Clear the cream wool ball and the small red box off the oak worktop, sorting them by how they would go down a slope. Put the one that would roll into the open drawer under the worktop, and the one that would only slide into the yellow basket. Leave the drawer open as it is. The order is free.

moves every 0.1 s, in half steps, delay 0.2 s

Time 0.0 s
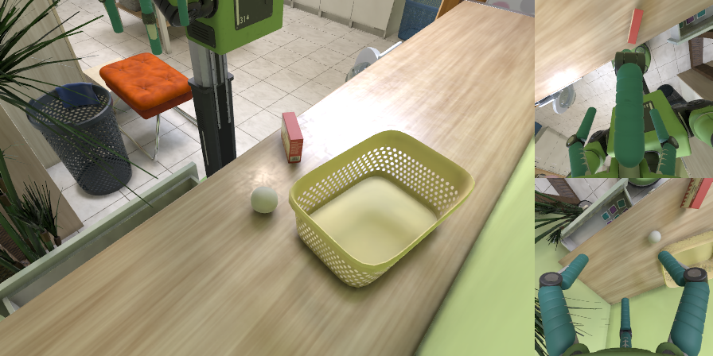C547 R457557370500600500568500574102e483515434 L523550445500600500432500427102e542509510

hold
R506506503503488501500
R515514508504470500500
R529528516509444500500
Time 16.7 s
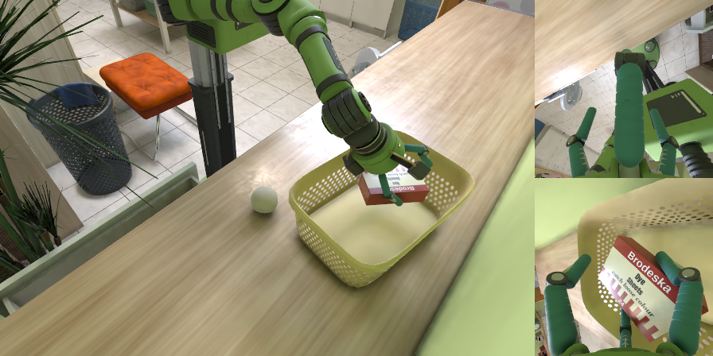C547 R571625360567574506471534411096e506563418 L545550468500600500432500427102e558510535

R500582500e494564492
R498564501e495554496
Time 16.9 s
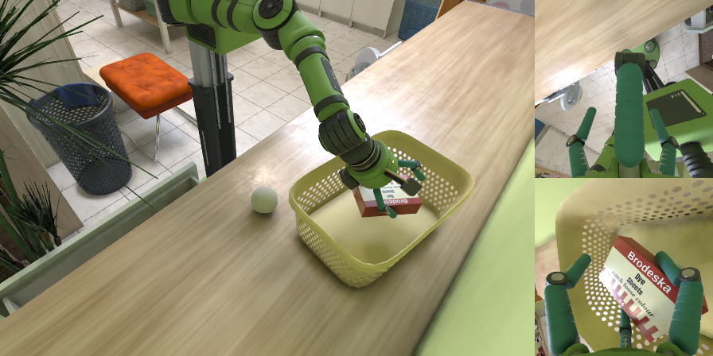C547 R571635360567574506471534411096e506570417 L546550468500600500432500427102e558511535

R498550501
R501540502499500498510
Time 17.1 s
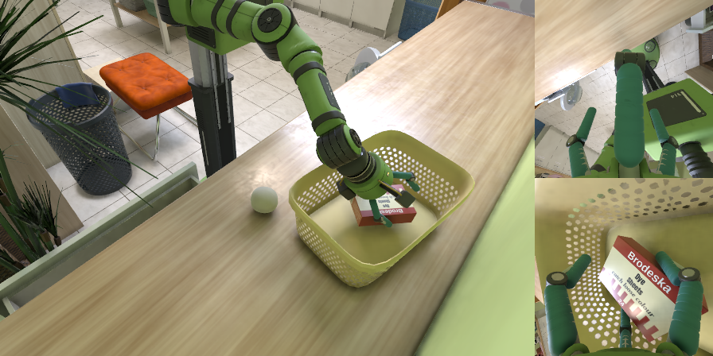C547 R571642359567574506471534411096e506575416 L545550468500600500432500427102e558511535

R500526500
hold
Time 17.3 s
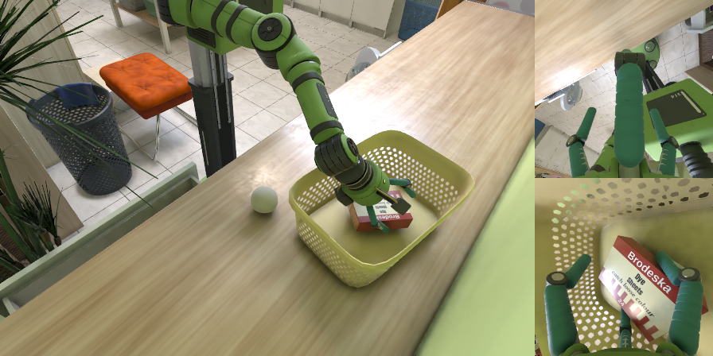C547 R571647360567574506471534411096e505579415 L545550468500600500432500427102e558510535

hold
hold
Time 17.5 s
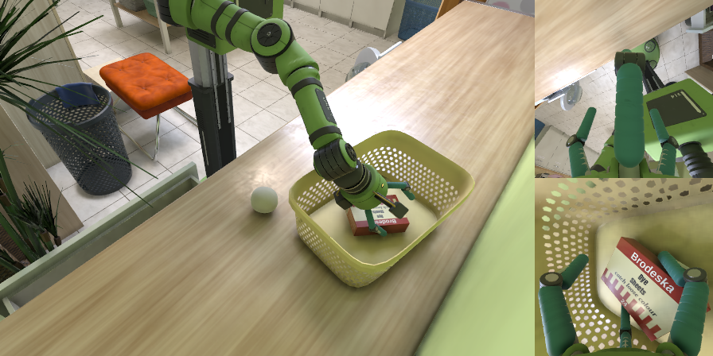C547 R571649360567574506471534410102e505581415 L545550468500600500432500427102e558510535

hold
R496484500
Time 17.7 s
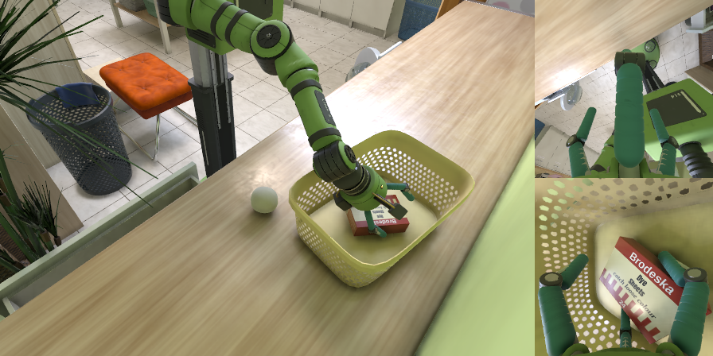C547 R571650360568573506471534410102e505582415 L545550468500600500432500427102e558510535

R490464498
R481430499
R473404501501500502500
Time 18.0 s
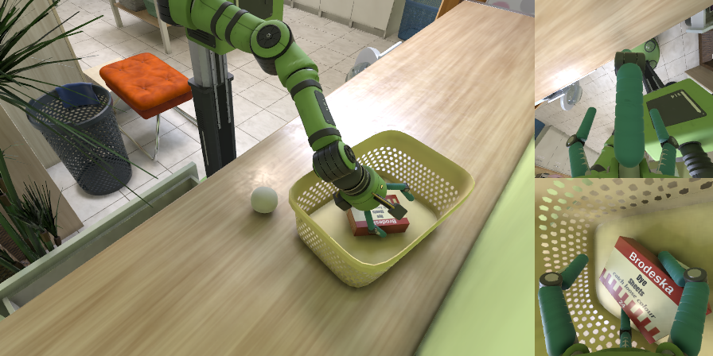C547 R571650360568574506471534410102e505581415 L545550469500600500432500427102e558510535

R466380500
R463368499
